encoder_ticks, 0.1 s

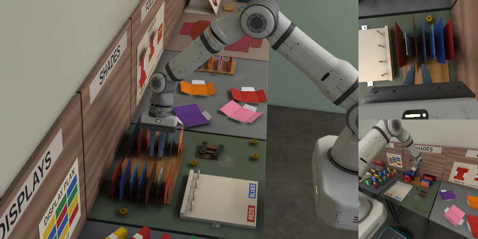R joints 9 51 88 27 47 61, 661 -19 109, 1 34 -94, 100 0 1, 16. Torso joints 603. Base. Camera 413 1366 1067, 11 -85 -51, -99 -16 5
2150,2630,3049,2359,2582,2741,16,603,0,0,2048

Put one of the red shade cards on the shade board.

2152,2634,3052,2367,2577,2733,16,603,0,0,2048
